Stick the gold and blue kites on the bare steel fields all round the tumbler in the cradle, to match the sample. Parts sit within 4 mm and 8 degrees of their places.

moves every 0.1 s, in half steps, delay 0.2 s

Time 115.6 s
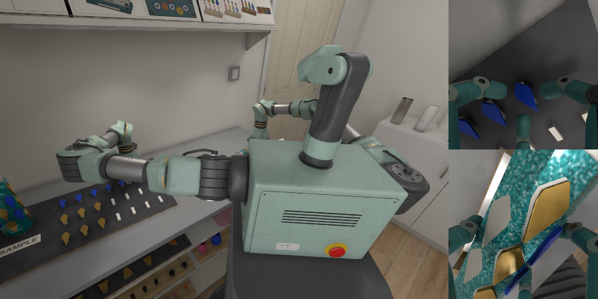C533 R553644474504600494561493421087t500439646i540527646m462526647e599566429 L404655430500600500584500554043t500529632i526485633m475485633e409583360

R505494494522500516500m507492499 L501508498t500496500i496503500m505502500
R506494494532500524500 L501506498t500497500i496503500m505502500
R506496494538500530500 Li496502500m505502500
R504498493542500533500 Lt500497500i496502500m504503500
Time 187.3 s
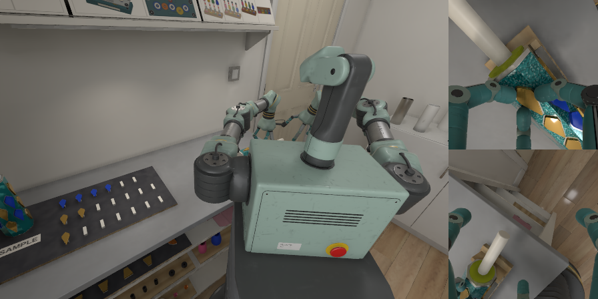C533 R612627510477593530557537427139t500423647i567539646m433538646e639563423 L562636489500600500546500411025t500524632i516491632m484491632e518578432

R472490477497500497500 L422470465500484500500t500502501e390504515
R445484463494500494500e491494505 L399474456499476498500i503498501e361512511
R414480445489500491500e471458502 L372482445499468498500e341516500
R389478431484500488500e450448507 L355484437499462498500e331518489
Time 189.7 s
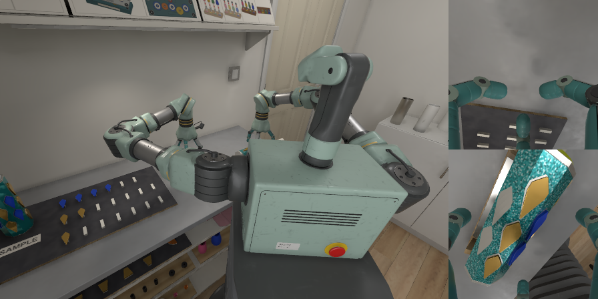C533 R552632474504600495560493421139t500423647i567539646m433538646e596554427 L465631448500600500597500477043t500529633i526485633m475485632e422584393

L506496500
R504498499 L507496502
hold
hold
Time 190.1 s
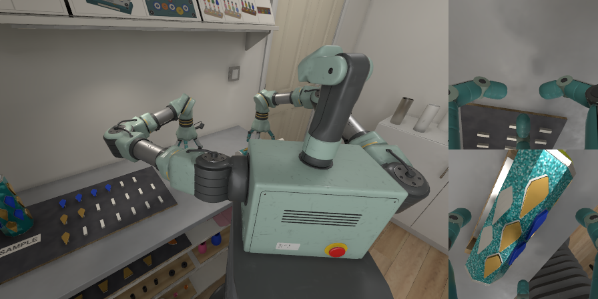C533 R552632474504600495560493421139t500423647i567539646m433538646e596554427 L465631448500600500597500477043t500529633i526485633m475485632e422584393

hold
hold
R503540497t500508500i493496500m507496500 L451502477500486500500
R501576498t500512500i489493500m511494500 L401508457500472500500
R501578498498500501500t500511500i489494500m511494500 L358514439500462500500
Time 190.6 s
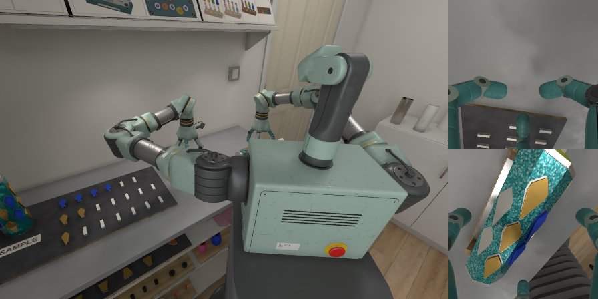C533 R553632475504600495560493421139t500423647i567539646m433538646e596554427 L465631449500600500597500477043t500529633i526485633m475485632e423584394

Rt500507500i490494500m510494500 L344516433502460499500
Rt500504500i489494500m511494500 L339518430500458500500
Rt500504500i489494500m511494500 L340518429501458502500
Rt500506500i490494500m510494500 L340522429501458502500
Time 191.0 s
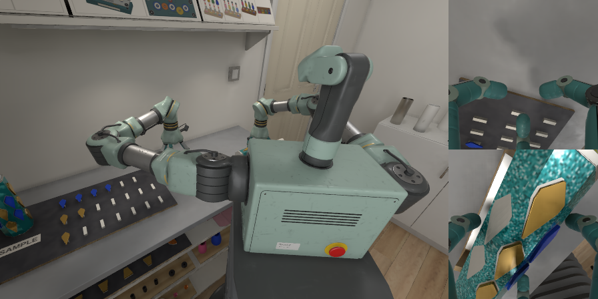C533 R552643475504600494560493421112t500435647i555532646m445532646e596561428 L447634441500600500600500494043t500529633i526485633m475485632e414583379

Rt500508500i496497500m498501500 L341526431501458502500
Rt500496500i496497500 L341532431500458500500
Ri496496500 L344536433500458500500
Rm498500500 L345544432501458502500
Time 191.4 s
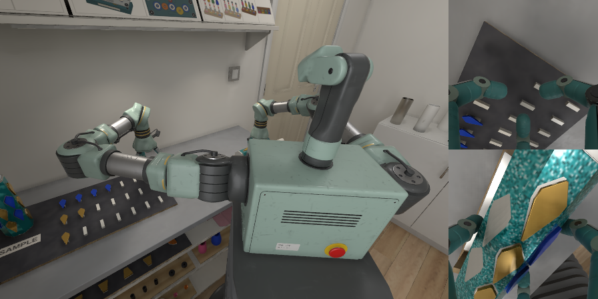C533 R553643475504600494561493421097t500439647i546528646m454528647e596562428 L421638430500600500598500518043t500529633i526485633m475485632e409579360

Rt500506500i499498500m501498500 L351552437501458502500
Rt500511500i495495500m507496500 L374566444501462502500
Rt500514500i490493499m511493500 L404572458501466502500
Rt500513500i488491499m512493500 L441554472
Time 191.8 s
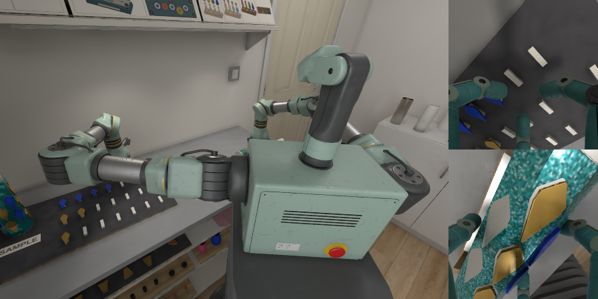C533 R553643475504600494560493421100t500436647i545528646m450529647e596562428 L395645419501600500592499540043t500529633i526485633m475485632e407576350

Rt500514500i488491499m511492499 L473528485501488502500
hold
hold
Ri491491499
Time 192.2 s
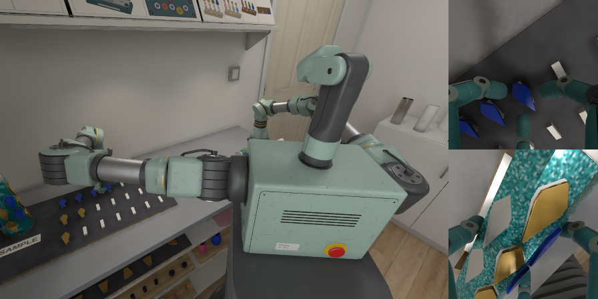C533 R552643475504600494560493421091t500440647i542528646m457528647e596562428 L383655414501600500585500553043t500529633i526485633m475485632e407577350

hold
hold
hold
hold
R501498496
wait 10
R503496495507498504500 L501502498t500494500i495503500m504502501
R505494494516498512500 L501508498502498501500
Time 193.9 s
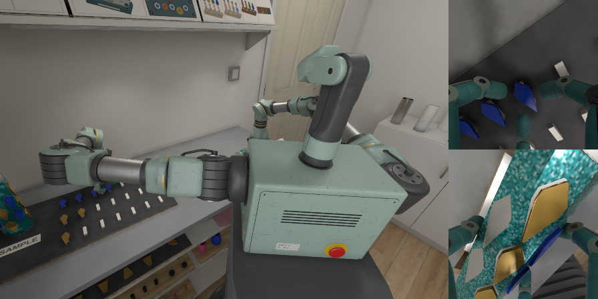C533 R552643475504600494560493421090t500440647i540528647m458528646e596562428 L383655414500600500584500554043t500529633i526485633m475485632e407577350

R506494494527500519500 Lt500494500m504503500
R506496494535500527500 L501502498i495503500m505503500
R506496494538500530500 L501498498500500500500t500498500i495503500m505503500
R504498493541500531500 Lt500498500i495503500m505503500
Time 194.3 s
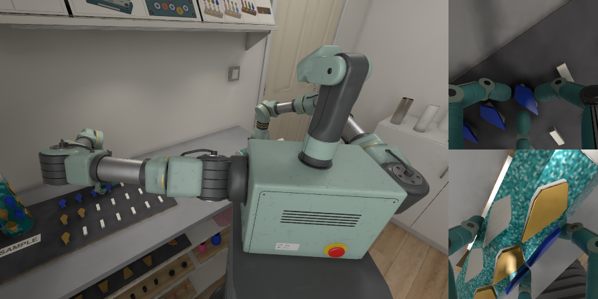C533 R553643475498600503561504421089t500440647i539528647m458527646e602559428 L382657414500600501584500554032t500523633i521488633m479488633e407577350

R504502493542500533500 Lt500497500i495503500m505503500
R502504493542500533500 Lt500496500i495503500m505503500
R501506491542500533500i493490499 Lt500496500i500500499m501500500
R500508492540498534500 Lt500500499i498501498m502501498
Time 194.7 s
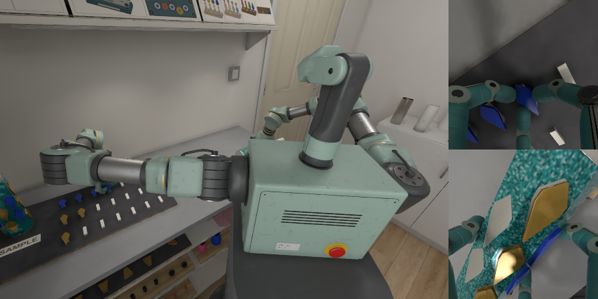C533 R553644475481595526558532425089t500441647i539528647m458528646e616555427 L382657414500600500584500554022t500520633i516491633m484491633e407577350

R500512492537498531500 Lt500498498i495503496m505504496
R500514492533498527500 Lt500497497i492505495m507506495
R500508494525500520500 Lt500495497i491506495m508506495
Lm507506495
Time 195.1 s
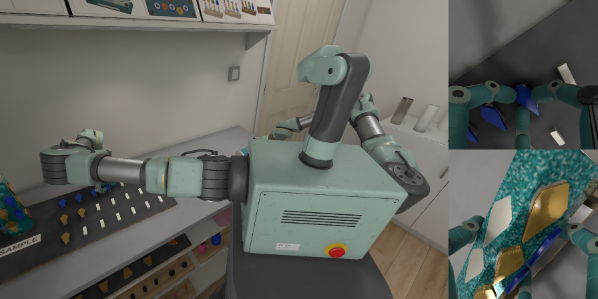C533 R553646475466582545550557435089t500441647i539528647m458528646e627558426 L382657414500600500584500554021t500520632i515491633m485490633e407577350

Li493505496
Li495505496m505505496
Li495506496
Lt500495497i498505497m502504497
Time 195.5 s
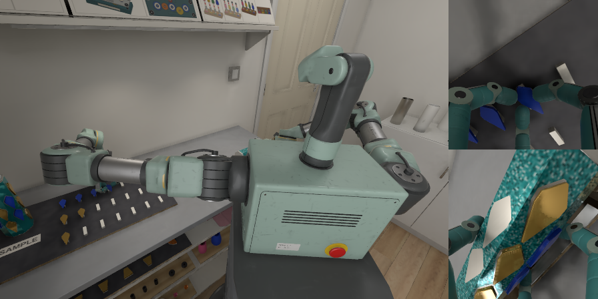C533 R552647475460576552546565440089t500441647i539528647m459528646e634566425 L382657414500600500584500554019t500521633i513491632m487491632e407577350

Lm502504498
hold
Li498505498
hold
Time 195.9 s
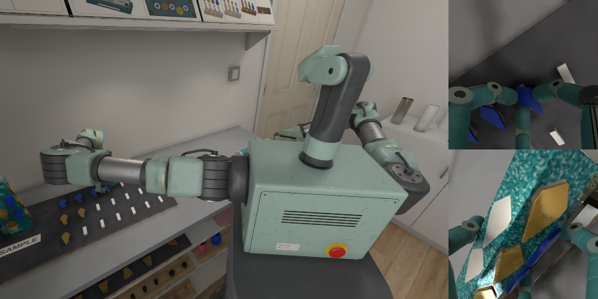C533 R552647475460576552546565440089t500441647i539528647m459528646e634566425 L382657414500600500584500554019t500521633i513491632m487492632e407577350

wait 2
Lt500494496m501504499
hold
Rt500512500i492492499m506493500 L504494499
R501498498t500505501i500496501m499497501 L511474501500504500500
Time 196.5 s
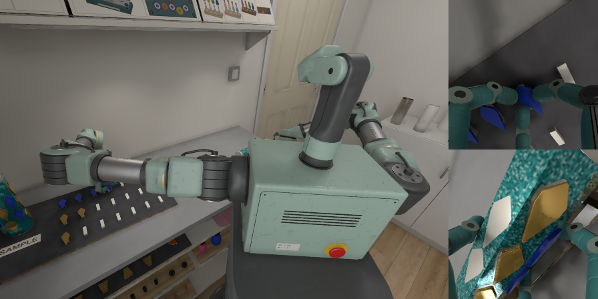C533 R552647475460576552546565440089t500441647i539528647m459528646e634566425 L382657414500600500584500554019t500521633i513492632m487492632e407577350

R501500498t500491502i515505502m485505502 L523450506500508500500
Rt500487500i525511500m476510500 L551426516500520500500
R503498497t500485499i526511498m476511498 L582414527500530500500
R503496497t500488498i517508497 L615414540500538500500
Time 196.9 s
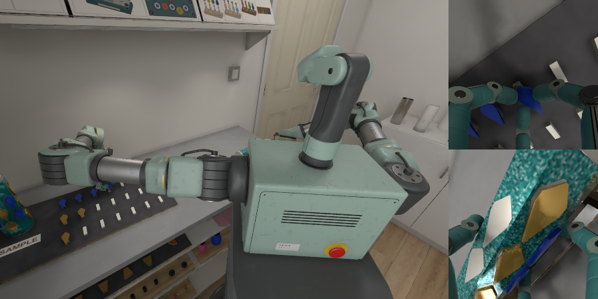C533 R552647475460576552546565440102t500436648i546530648m451530648e634566425 L384652415500600500585500552019t500521633i513492632m487492632e407576350

R506494492i512507497m490508497 L636422548500542500500
R512484486498500499500t500497500i509506497m493506498 L650434553500544500500t500493496m501505498
R521466479t500501500i506505498m496505498 L655444555500546500500t500493495i497506497m502505497
R536438481495500497500i500501500m500501500e519434482 L659454556500546500500m502506497
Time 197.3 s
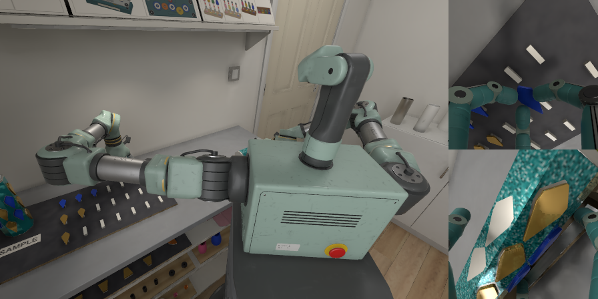C533 R552646475460576552546565440140t500422646i568538646m432538646e634566425 L402640422500600500594500533020t500521633i514492632m487492633e407575350

R555418489492500494500i496498501m503498501e527410471 L661458555500546500500t500493496i498505498m501505498
R584414516489500491500m504498501e539412463 L663464555500546500500t500494496i498504498m500504498
R607424543486500490500i497498501m503498501e553440461 L661468555500544500500e534524617
R625442566484500490500e555474467 L664472557500546500500
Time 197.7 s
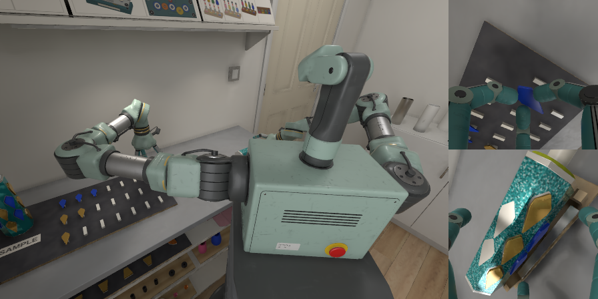C533 R559637473462578550548562438142t500423646i569540646m431540646e638557423 L427632431500600500600500508020t500522633i514492632m487492632e409579361

R629456582484500490500e545500478 L664474559500546500500m501503499
R630470590484500488500 L664478559500546500500
R629480594484500488500 L664480557499546498500
R628488597484498488500 L664484557500544500500
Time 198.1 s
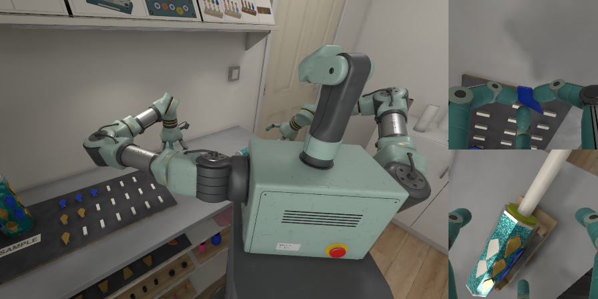C533 R578628484468584543551554433138t500423646i567539646m433539646e647550417 L453628441500600500598500482020t500522633i514492633m486492632e415583380

R625492596484498488500 L661484555500544500500
R615496588486498490500 L656488553502542499500
R604498581487500491500 L647490551502540499500e604498602
R578498558491500492500 L647492549499542498500e613498595
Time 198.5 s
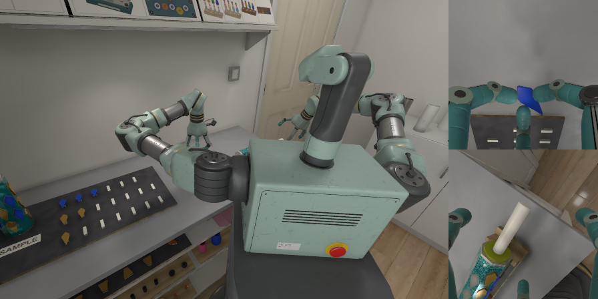C533 R599627500474590535554543428138t500423646i567538646m433539647e648555418 L479626451500600500591500458020t500521632i514492633m486492633e428583401

R545496532 L652494552500542500500e624496592
R520494511 L659496554500544500500e638490588
L661500555502544499500e648492580
L664502557502546499500e655492570
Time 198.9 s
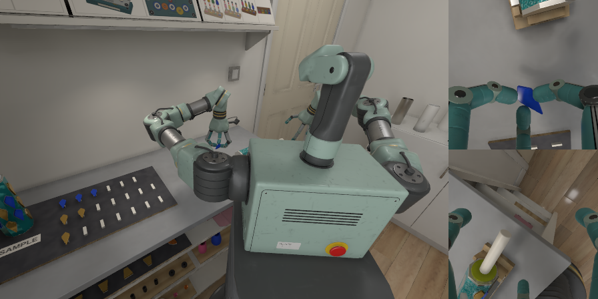C533 R611627510477593530556538426138t500423646i567538646m433539647e640562423 L503626460500600499579500438020t500521632i514492633m486492633e446582417

L664510557502546499500e662492559
R501498496500500500500 L650518553502544499500t500493496i497505497m503504497e656500544
R499498496 L630528544502538499500t500492496i496506497m504505497
R499496496 L591528531502528499500
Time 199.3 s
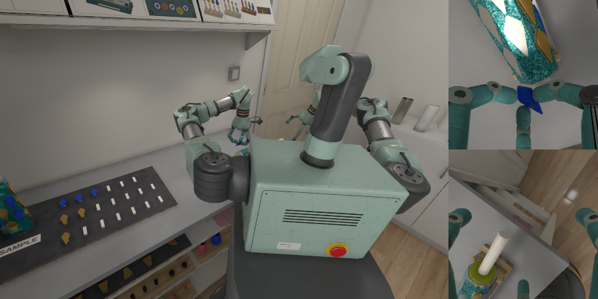C533 R612627510477593530556538426138t500423646i567538646m433539647e639562423 L530627470500600499561500420020t500521632i514492633m486492633e470580430

L550520514i496506496
hold
L504500499501502498500t500494496i498504497m502504498
L499498498
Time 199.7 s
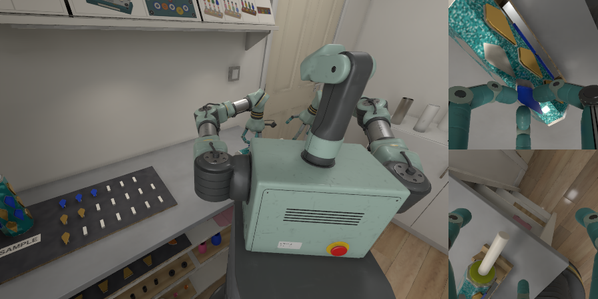C533 R612627510477593530556538426138t500423646i567538646m433539647e639562423 L545631475499600500548500412020t500521633i514492633m486492633e488581434

hold
hold
hold
R496498495 L495498497
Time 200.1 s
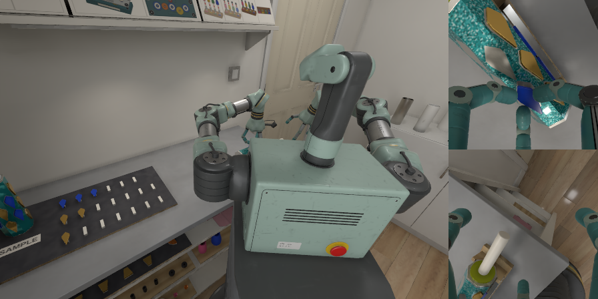C533 R612627510477593530556538426138t500423646i567538646m433539647e639562423 L545631475500600500547500412020t500521632i514492632m486492633e488581434

L493498498
hold
R496496495
hold
hold
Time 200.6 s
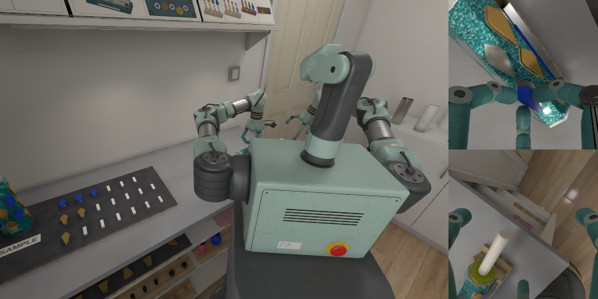C533 R611627510477593530556538426138t500423646i567538646m433539647e639562423 L544631476500600500548500412020t500521632i514492632m486492633e488581434

L499496496
L499498496
L496508495501498502500
L494520495501496502500
L494528495
L497528497
L499518496
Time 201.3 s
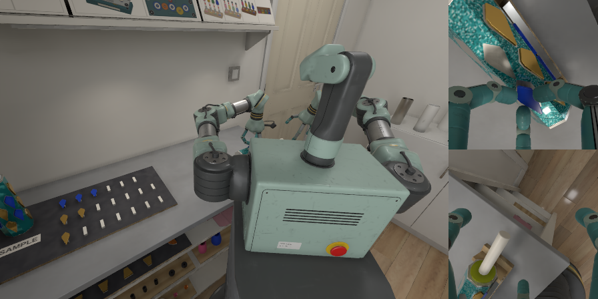C533 R611627510477593530556538426138t500423646i567538646m433539647e639562423 L544633475500600500548500412020t500521632i514492632m486492633e488582433

hold
Li497505498
Lt500493497i496506498m503505497
Li496506497m504506496
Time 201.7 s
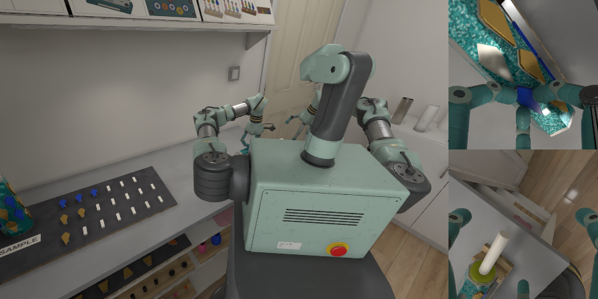C533 R611627510477593530556538426138t500423646i567538646m433539647e639562423 L544636475499600500549501413020t500521632i514492632m486492633e487584433

hold
Lt500496498i498503498m502503498
L499502498t500500499i499500500m500500501
L499500498t500502500i501499500m499499500
L499496498t500503500i503498500m497498500
L499490496t500505501i504498500m496498500
L499482496t500508501i510494500m490495500
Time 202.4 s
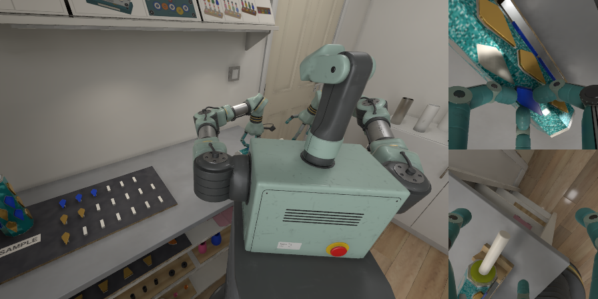C533 R611627510477593530556538426138t500423646i567538646m433539647e639562423 L544636475499600500549500413021t500521631i514491632m485491633e487584433

L488474493500498500500t500506501i509495500m491495500
L471468486500494500500
L440468474500488500500
L407470462499478498500
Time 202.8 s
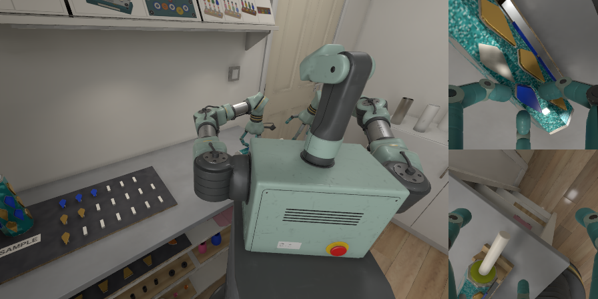C533 R611627510477593530556538426138t500423646i567538646m433539647e639562423 L544634475499600500549500413038t500529632i522487632m478487632e487583433

L376476450499468498500e377510468
L355482442500462500500e363516456
L345490437500460500500
L342494435500458500500
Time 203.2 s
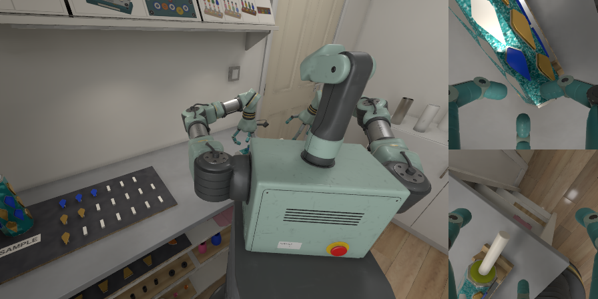C533 R611627510477593530556538426138t500423646i567538646m433539647e639562423 L531629470500600500558500418043t500530632i525485632m475485633e473581431

L342496435500458500500
L342498435498458501500
L342500435498458501500e382510406
L342502435498458501500e387512397
